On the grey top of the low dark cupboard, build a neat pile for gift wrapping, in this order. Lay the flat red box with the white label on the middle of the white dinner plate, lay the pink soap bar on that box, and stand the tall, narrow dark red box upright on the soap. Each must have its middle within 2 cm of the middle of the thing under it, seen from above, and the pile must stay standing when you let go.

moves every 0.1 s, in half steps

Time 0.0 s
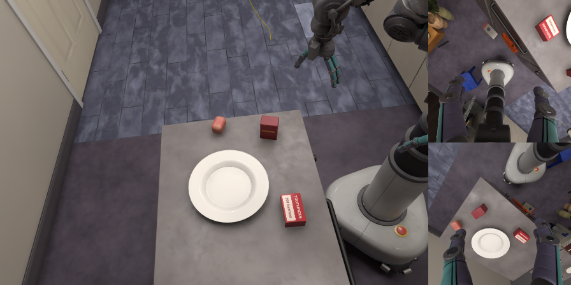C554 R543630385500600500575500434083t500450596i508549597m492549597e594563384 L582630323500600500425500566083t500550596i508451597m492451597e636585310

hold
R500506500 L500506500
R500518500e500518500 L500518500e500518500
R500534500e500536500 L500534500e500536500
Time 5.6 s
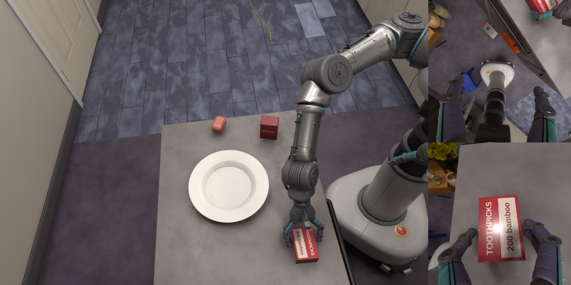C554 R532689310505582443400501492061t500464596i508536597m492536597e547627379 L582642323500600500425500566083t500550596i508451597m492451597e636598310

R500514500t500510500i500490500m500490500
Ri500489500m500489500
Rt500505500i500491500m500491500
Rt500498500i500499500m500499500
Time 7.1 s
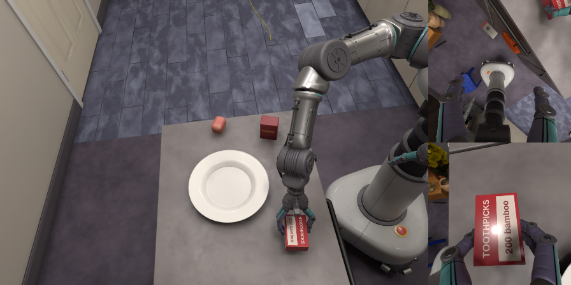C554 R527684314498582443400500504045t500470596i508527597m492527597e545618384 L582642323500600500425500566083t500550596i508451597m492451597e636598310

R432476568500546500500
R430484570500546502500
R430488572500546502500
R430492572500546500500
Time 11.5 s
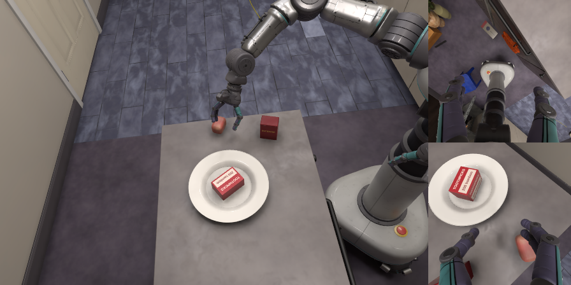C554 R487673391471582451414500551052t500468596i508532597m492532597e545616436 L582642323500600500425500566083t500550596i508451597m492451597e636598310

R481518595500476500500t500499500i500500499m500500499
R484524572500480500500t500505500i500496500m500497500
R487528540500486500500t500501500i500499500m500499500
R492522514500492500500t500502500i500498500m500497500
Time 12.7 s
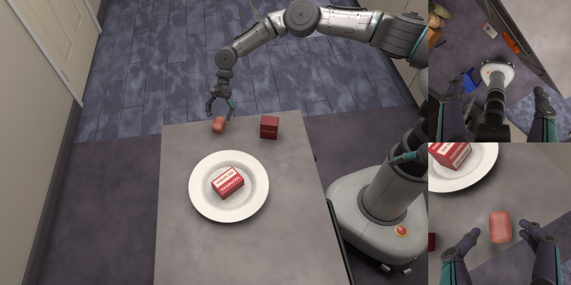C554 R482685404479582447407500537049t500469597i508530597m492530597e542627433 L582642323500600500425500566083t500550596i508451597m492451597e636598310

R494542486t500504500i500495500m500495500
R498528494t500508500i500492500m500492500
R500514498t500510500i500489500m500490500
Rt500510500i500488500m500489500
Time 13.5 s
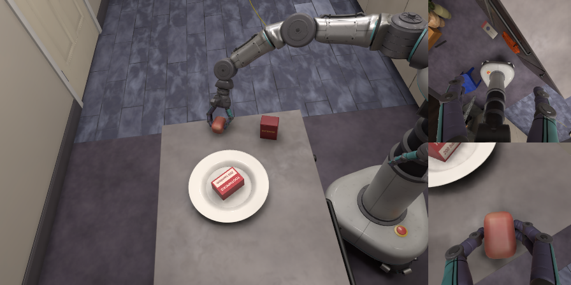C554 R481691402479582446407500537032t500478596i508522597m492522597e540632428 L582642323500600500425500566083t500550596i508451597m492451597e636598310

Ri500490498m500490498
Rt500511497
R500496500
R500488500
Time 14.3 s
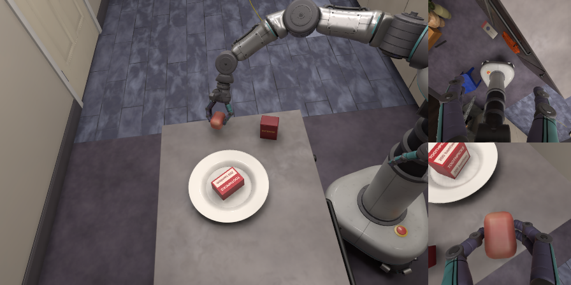C554 R482683400477582447409500541031t500479596i508521597m492521597e542626432 L582642323500600500425500566083t500550596i508451597m492451597e636598310

R510442430502524500500
R511452414500526500500
R511462408500526500500
R513474404500526500500
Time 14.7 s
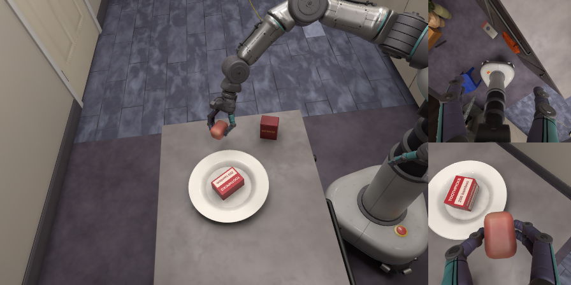C554 R484673380467582454419500559031t500479596i508521597m492521597e542613425 L582642323500600500425500566083t500550596i508451597m492451597e636598310

R513480400500528500500
R513488400500528500500
R513496400500526500500
R511504408498524500500
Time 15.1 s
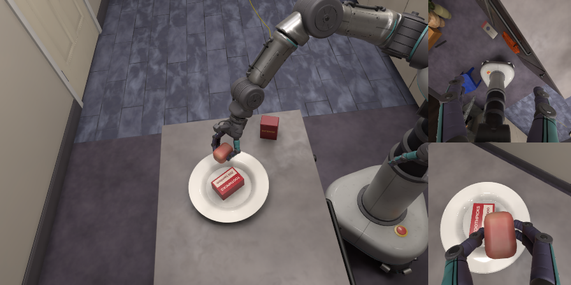C554 R487671359458582461432500573031t500479596i508521597m492521597e543605404 L582642323500600500425500566083t500550596i508451597m492451597e636598310

R508512420498522500500
R508520446500516500500
R505524472500508500500
R502516492
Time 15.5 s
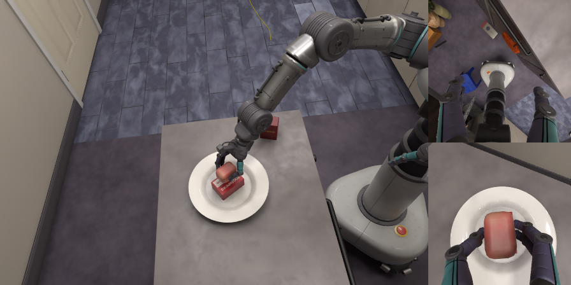C554 R488675350454582465440500580031t500479596i508521597m492521597e546608390 L582642323500600500425500566083t500550596i508451597m492451597e636598310

hold
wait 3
R500498500
hold
R500498502
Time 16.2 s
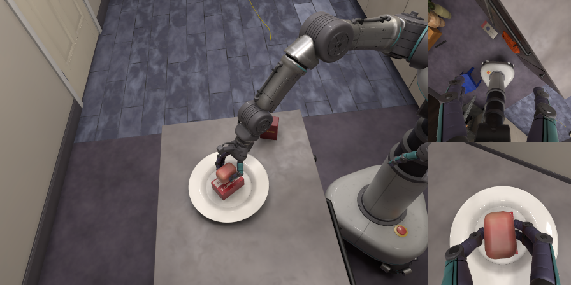C554 R488675349454582465439500580031t500479596i508521597m492521597e546609389 L582642323500600500425500566083t500550596i508451597m492451597e636598310

hold
hold
hold
R500508498
R500518498500502500500
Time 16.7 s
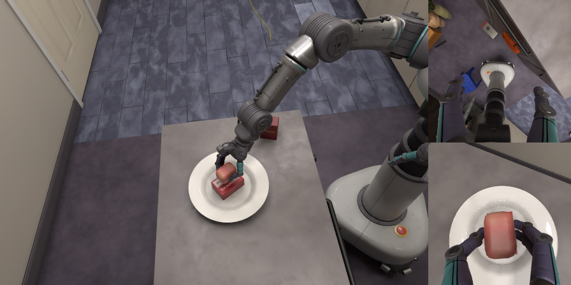C554 R488676350454582465439500580031t500479596i508521597m492521597e546609389 L582642323500600500425500566083t500550596i508451597m492451597e636598310

R500520500
R500516500
R500512500
R500510500t500508498i500492498m500493498
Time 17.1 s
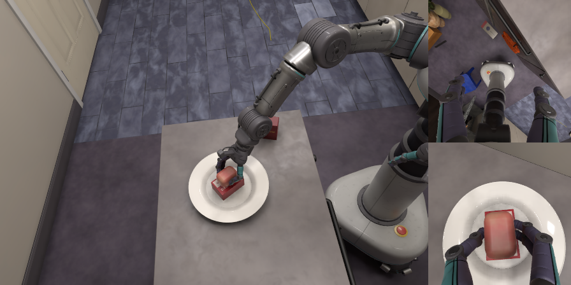C554 R487680349454582466440500580031t500479596i508521597m492521597e545612389 L582642323500600500425500566083t500550596i508451597m492451597e636598310

R502508500t500503500i500497500m500497500
Rt500499500i500501500m500501500
hold
Ri500501500m500501500
Rt500499500i500501500m500501500
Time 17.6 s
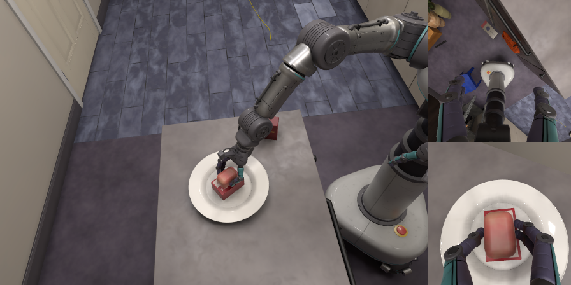C554 R488681349454582466440500580036t500476596i508523597m492523597e545613388 L582642323500600500425500566083t500550596i508451597m492451597e636598310

Rt500497500i500503500m500503500
Rt500495500i500505500m500505500
hold
hold
R502492502
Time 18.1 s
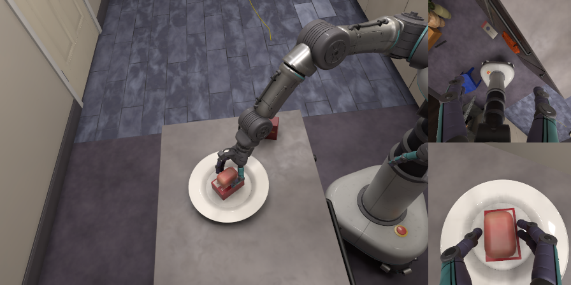C554 R488681349454582466440500580044t500472596i508527597m492528597e545613388 L582642323500600500425500566083t500550596i508451597m492451597e636598310

R506484506t500496500i500504500m500504500
R512472510
R520462515500504500500t500499500i500501500m500501500
R537456529502518498500t500499500i500501500m500501500
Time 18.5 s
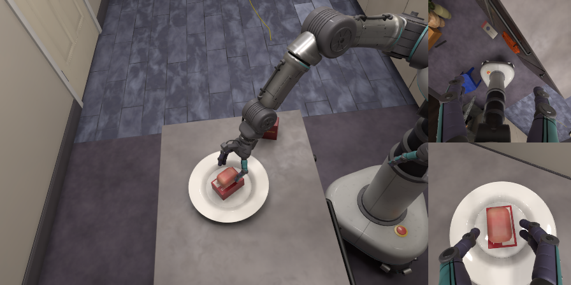C554 R491675352453582467442500582050t500469596i508530597m492530597e547606390 L582642323500600500425500566083t500550596i508451597m492451597e636598310

R553452548502532498500t500500501m500499500
R562458562502542496500t500500501m500500499
R568468570502546496500t500501500m500500499
R572478574502548496500m500501500
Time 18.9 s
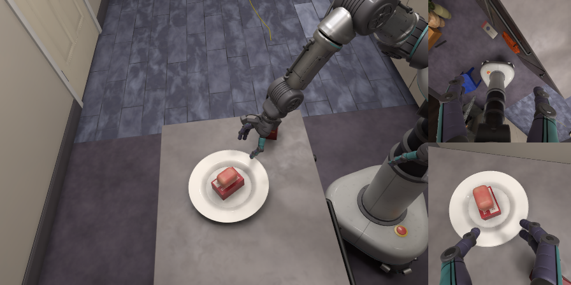C554 R504667366448584483470500595049t500469596i508531597m492530596e560590386 L582642323500600500425500566083t500550596i508451597m492451597e636598310

R572486576502548496500m500500501
R572494576502548494500
R570500576500548494500t500499500
R564508574500544494500
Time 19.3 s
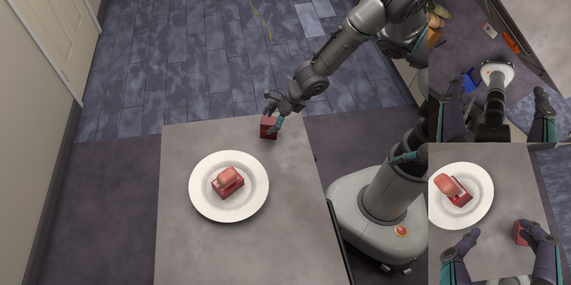C554 R519666382448585502505500600049t500469596i508531597m492530597e572583383 L582642323500600500425500566083t500550596i508451597m492451597e636598310

R554516568500540494500
R531522547500528496500
R509524526500516498500
R500516510
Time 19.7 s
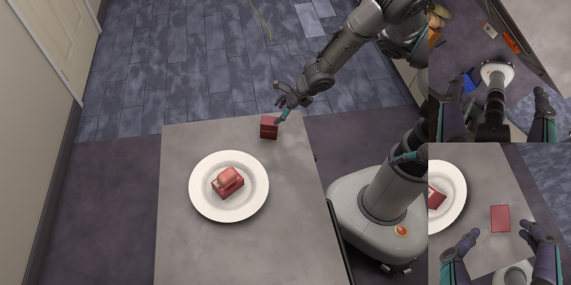C554 R525670391451587511523500597050t500469596i508531597m492530597e572583383 L582642323500600500425500566083t500550596i508451597m492451597e636598310

R500506502500502500500
hold
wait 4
R500500498
hold
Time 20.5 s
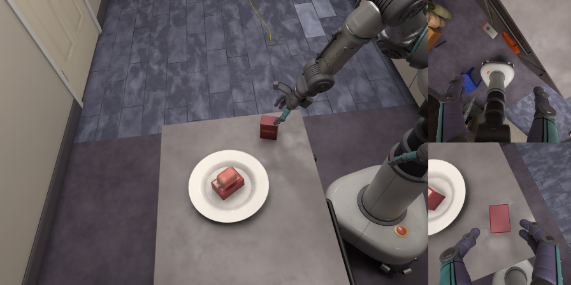C554 R525670391451587511523500597050t500469596i508531597m492530597e571584382 L582642323500600500425500566083t500550596i508451597m492451597e636598310

hold
hold
R496510502
R490522506e478518493
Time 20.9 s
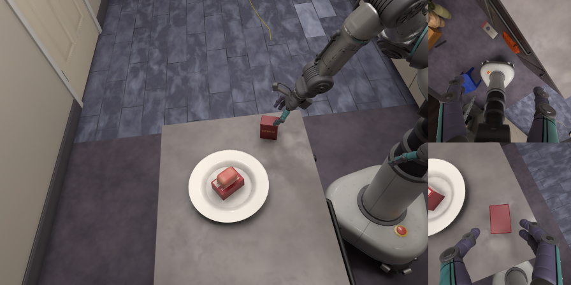C554 R524672391451587511523500597050t500469596i508531597m492530597e570585382 L582642323500600500425500566083t500550596i508451597m492451597e636598310

R484534505e466528491
R480542505e458534495
R482544505e460536499
R488540504t500501500i500499500m500499500e468532499
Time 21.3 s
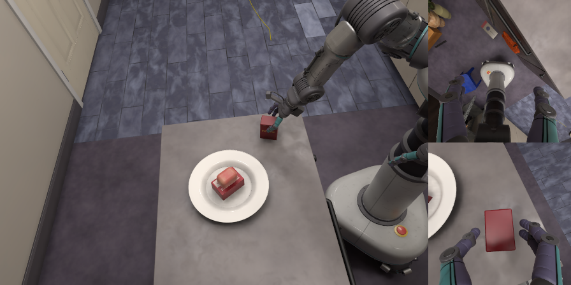C554 R520680392451587511523500597050t500469596i508531597m492530597e563591381 L582642323500600500425500566083t500550596i508451597m492451597e636598310

R496530502t500505500i500495500m500495500
R498520500t500508500i500492500m500492500
R500510500t500510500i500489500m500490500
Rt500511500i500489500m500489500
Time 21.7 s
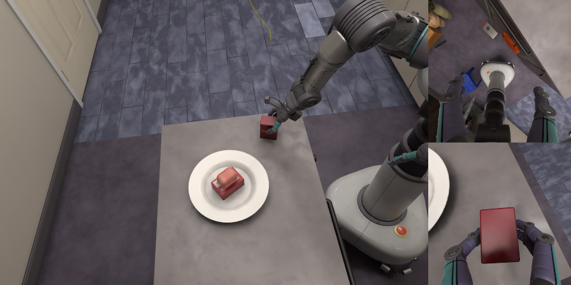C554 R520685393451587511523500597033t500477596i508522597m492522597e559595380 L582642323500600500425500566083t500550596i508451597m492451597e636598310

Rt500505500i500497500m500498500
Rt500505499i500497499m500496499
Rt500510497i500494498m500493498
Rt500511496i500491497m500490497
hold
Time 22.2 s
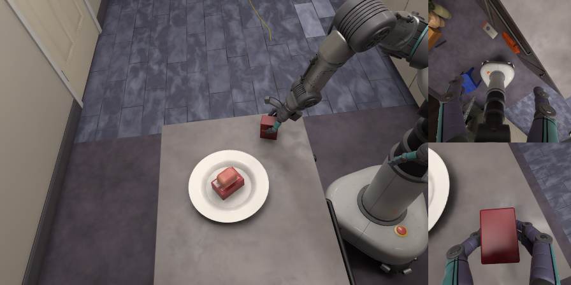C554 R520685393451587511523500597030t500479596i508521596m492520597e559595380 L582642323500600500425500566083t500550596i508451597m492451597e636598310

Rt500512496i500490498m500489497
R500496500m500490498
R500486500t500513497
R500472500500496500500
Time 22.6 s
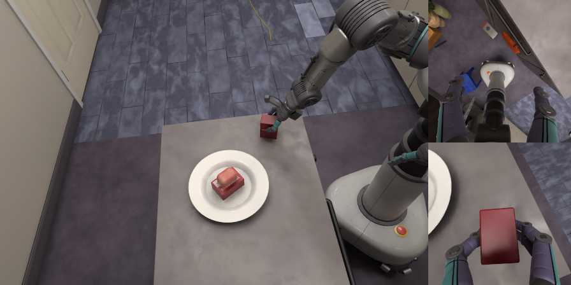C554 R520683392451587511523500597030t500479596i508520597m492520597e560594381 L582642323500600500425500566083t500550596i508451597m492451597e636598310

R498452496500488500500
R492434490500478500500
R479422473500468500500
R465420455500462500500
